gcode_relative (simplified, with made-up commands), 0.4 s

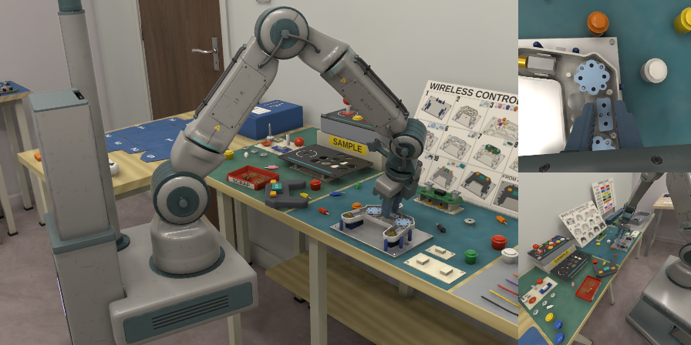R 549 -71 52, 11 37 -92, 95 22 21, 21. Base. Camera -228 -1049 649, 38 85 -37, 90 -43 -5

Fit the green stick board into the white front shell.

G91 G1 X11.9 Y2.4 Z19.0 A-1.5 B0.1 C-0.1 S21.3
